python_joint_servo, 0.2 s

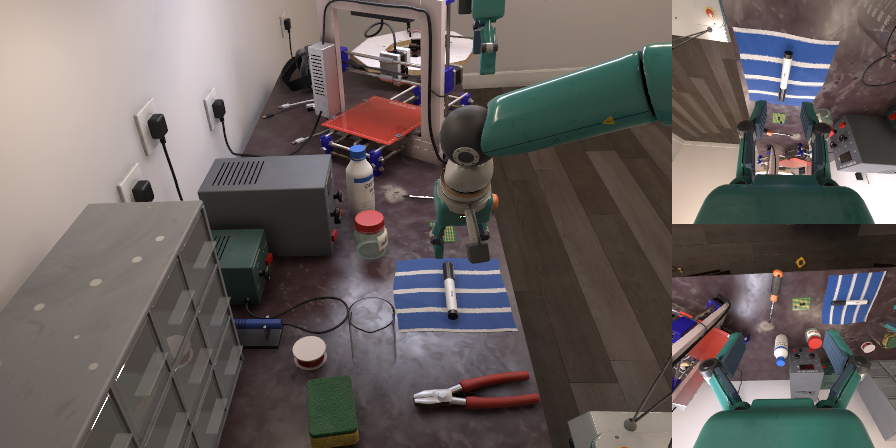R joints -2 29 66 -20 86 4, 539 -279 319, 0 0 -100, 0 100 0, 96. L joints -12 54 67 -1 59 -72, 605 30 148, 1 -33 -94, 100 8 -2, 44. Torso joints 507. Camera 680 738 680, 12 -82 -56, -99 -9 -9
right.servo_j([-0.038, 0.500, 1.156, -0.350, 1.504, 0.065])
right.gripper.move(0.096)
left.servo_j([-0.214, 0.936, 1.165, -0.019, 1.036, -1.265])
left.gripper.move(0.044)
torso.move(0.507)

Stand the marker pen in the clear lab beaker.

left.servo_j([-0.190, 1.016, 1.138, -0.001, 0.993, -1.376])
